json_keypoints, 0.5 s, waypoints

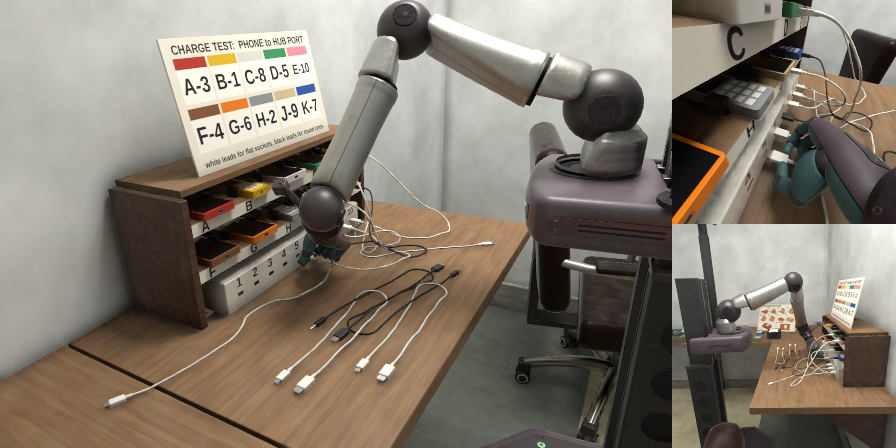R 571 92 23, 50 -6 -87, -13 -99 0, 4, tips 18 33 107, 18 59 109, 7 45 63, -10 43 56, -22 42 51. Base. Camera 111 922 479, 40 -84 -37, -91 -41 -5
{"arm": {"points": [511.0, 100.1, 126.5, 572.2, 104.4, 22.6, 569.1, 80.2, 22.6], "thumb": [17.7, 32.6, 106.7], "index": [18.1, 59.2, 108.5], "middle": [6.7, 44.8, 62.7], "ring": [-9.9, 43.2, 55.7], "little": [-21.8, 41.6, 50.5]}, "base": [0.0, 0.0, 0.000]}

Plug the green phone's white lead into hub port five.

{"arm": {"points": [516.9, 99.5, 126.9, 577.8, 101.6, 23.1, 575.3, 81.8, 23.1], "thumb": [18.0, 37.8, 104.5], "index": [19.1, 53.3, 105.5], "middle": [6.7, 44.8, 62.6], "ring": [-10.1, 43.4, 55.6], "little": [-21.1, 40.8, 51.2]}, "base": [0.1, 0.0, 0.000]}
